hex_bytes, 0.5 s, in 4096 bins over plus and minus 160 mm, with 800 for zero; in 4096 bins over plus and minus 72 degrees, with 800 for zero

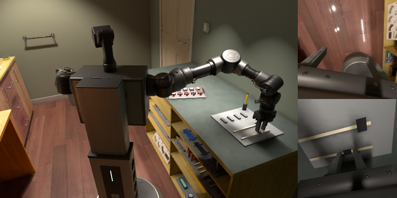R 601 751 905, 0 100 0, 94 0 34, 32. L -461 915 1472, 0 100 0, 99 0 -11, 110. Camera 1650, -2 51 86, 100 4 0

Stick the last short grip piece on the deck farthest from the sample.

7FE8068AD8018007F1B57800800800800800800000
